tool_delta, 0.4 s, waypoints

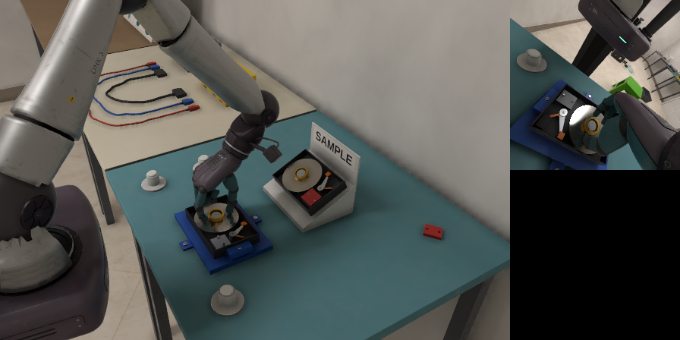R -85 626 731, 1 100 0, -89 0 -47, 26, tips 15 18 125, 15 75 125, 7 43 74, -10 40 66, -21 39 60. Base. Camera 668, 0 58 82, 100 1 0

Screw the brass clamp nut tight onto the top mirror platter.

R499500501500500500492t500506500i500495500m500500500r500500500l500500500 B500500500
